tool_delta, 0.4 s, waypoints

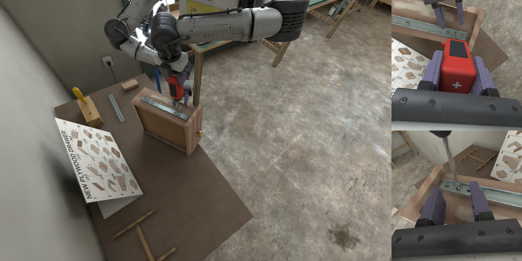R -40 614 529, -6 19 -98, -100 5 7, 40. L -48 441 492, 12 99 12, 90 -5 -43, 42. Base. Camera 1700, 4 85 53, 100 -5 0

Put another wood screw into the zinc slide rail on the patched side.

R500500500500500501500 L499501503500501500490 B500500500
